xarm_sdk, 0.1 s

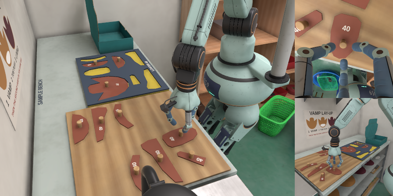R 353 304 66, -1 0 -100, -11 -99 0, 40, tips 0 -28 146, 24 14 146, -24 14 146. Base. Camera 640 859 621, -23 -78 -59, -96 28 -1
arm.set_servo_cartesian([353.0, 303.8, 66.4, 179.9, 0.3, -6.5])
arm.set_gripper_position(236)
arm.move_thumb(0.0, -28.0, 146.3)
arm.move_index(24.0, 14.0, 146.4)
arm.move_middle(-23.8, 13.8, 146.3)
base.move(0.0, 0.0, 0.0)

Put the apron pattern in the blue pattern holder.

arm.set_servo_cartesian([354.5, 305.4, 48.4, 179.9, 0.3, -6.5])
arm.set_gripper_position(102)
arm.move_thumb(0.0, -17.0, 146.3)
arm.move_index(14.0, 8.0, 146.4)
arm.move_middle(-13.8, 7.8, 146.3)
base.move(0.0, 0.1, 0.0)
